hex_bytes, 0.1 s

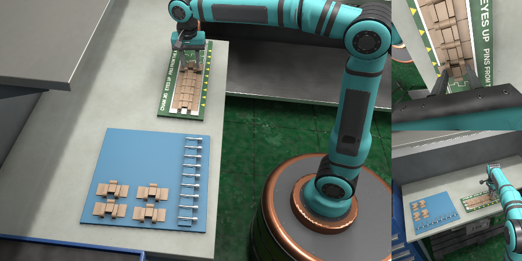R 24 854 1115, 13 99 -2, -99 13 9, 40. Camera 896, 4 73 68, 100 -5 0

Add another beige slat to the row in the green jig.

8017F68177B17E5802B9D
